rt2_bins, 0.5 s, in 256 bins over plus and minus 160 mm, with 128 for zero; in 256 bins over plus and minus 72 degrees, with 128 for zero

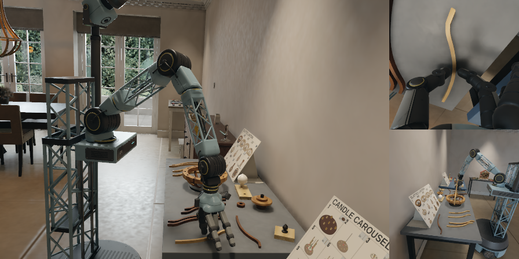R 632 -353 36, 0 0 -100, 58 -82 0, 15, tips 0 -20 176, 30 124 157, 0 18 178, -30 125 157. Base. Camera 655 -1475 674, -8 98 -20, 99 10 5

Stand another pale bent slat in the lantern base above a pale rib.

0 128 128 121 128 128 128 237 128 130 128 128 128 128 128 126 128 128 128 128 128 128 128
